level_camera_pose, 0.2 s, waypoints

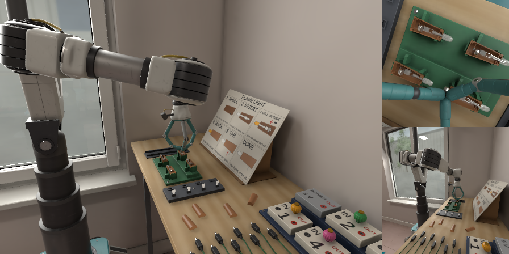R -29 439 924, 6 99 -15, -23 16 96, 2, tips 0 -7 167, 6 5 167, -6 3 167. Base. Camera 492, 0 33 95, 100 0 0
R493610481506599485477516596002t500500500i500500500m500500500 B500500500

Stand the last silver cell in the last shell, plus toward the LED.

R493610487506599486479515597000t500501500i500499499m500500501
